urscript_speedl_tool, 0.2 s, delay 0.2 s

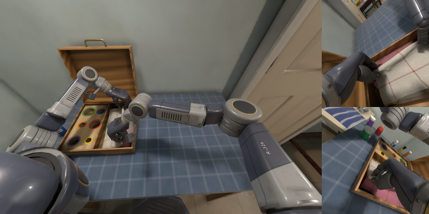R -179 480 255, 0 100 0, -100 0 -1, 0, tips 16 42 123, 21 56 125, 4 55 124, -13 52 122, -28 54 109. L -211 474 450, 0 100 0, -99 0 -14, 0, tips 15 -37 125, 21 -51 126, 4 -49 126, -13 -48 122, -28 -89 109. Base. Head 14 46. Camera 532, 0 72 69, 100 0 0

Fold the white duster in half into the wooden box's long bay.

speedl(in_tool([0.000, 0.000, 0.000, 0.00, 0.00, 0.00]), a=5) # right
rq_move(197) # right
set_thumb([-0.001, -0.011, 0.002]) # right
set_index([0.001, 0.008, 0.001]) # right
set_middle([0.000, 0.005, 0.000]) # right
set_ring([0.000, 0.014, 0.002]) # right
set_little([0.003, 0.012, 0.000]) # right
speedl(in_tool([0.000, 0.000, 0.000, 0.00, 0.00, 0.00]), a=5) # left
rq_move(194) # left
set_thumb([0.000, 0.012, 0.002]) # left
set_index([0.000, -0.019, 0.000]) # left
set_middle([0.000, -0.003, -0.005]) # left
set_ring([0.002, -0.001, -0.004]) # left
set_little([-0.007, 0.002, 0.000]) # left
set_base([0.000, 0.000, 0.00])
set_head([0.00, 0.00])
